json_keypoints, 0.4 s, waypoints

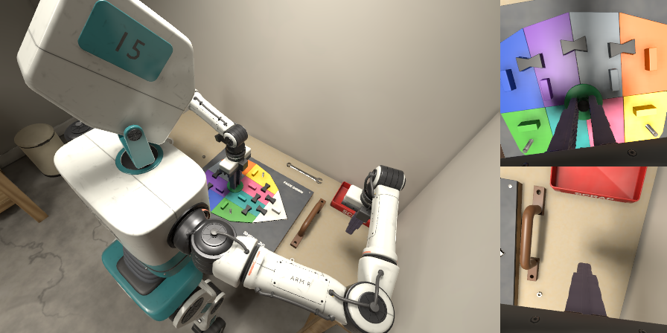R 429 -460 137, 0 0 -100, 7 -100 0, 0. L 375 -20 44, 0 0 -100, 100 6 0, 19. Base. Camera -92 -421 882, 52 38 -76, 63 -78 5
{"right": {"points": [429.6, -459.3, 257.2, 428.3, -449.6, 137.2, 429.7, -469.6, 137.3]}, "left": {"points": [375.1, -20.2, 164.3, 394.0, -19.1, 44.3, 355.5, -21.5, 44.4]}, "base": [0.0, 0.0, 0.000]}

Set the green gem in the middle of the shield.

{"right": {"points": [429.6, -459.2, 257.3, 428.3, -449.5, 137.2, 429.7, -469.7, 137.3]}, "left": {"points": [375.0, -20.1, 163.3, 402.5, -18.6, 43.3, 347.0, -22.0, 43.4]}}
